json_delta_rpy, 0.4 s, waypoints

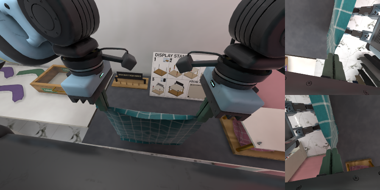R 295 -127 1148, -8 0 -100, 100 0 -8, 2. L 292 144 1144, -9 -1 -100, -100 -1 9, 2. Base. Head 8 50. Camera 144 11 1389, 64 9 -77, 14 -99 0

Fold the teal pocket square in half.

{"right": {"position": {"x": 59.4, "y": 0.4, "z": -28.2}, "rotation": {"roll": 0.2, "pitch": -1.3, "yaw": 0.4}, "grip": 0.04}, "left": {"position": {"x": 59.8, "y": -0.1, "z": -27.5}, "rotation": {"roll": 0.0, "pitch": -1.8, "yaw": -0.1}, "grip": 0.05}, "base": {"forward": 0.0, "left": -0.1, "turn_left": 0.0}, "head": {"pan": 0.0, "tilt": -0.1}}
